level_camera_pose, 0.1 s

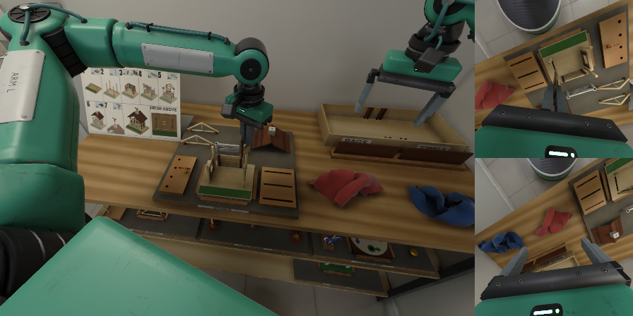R 339 261 387, 0 100 1, -90 0 44, 110. L 26 369 419, 0 100 -1, -78 1 63, 4. Camera 575, 0 72 69, 100 0 0
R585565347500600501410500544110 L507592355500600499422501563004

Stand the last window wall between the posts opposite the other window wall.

L506599355500600499413501549000
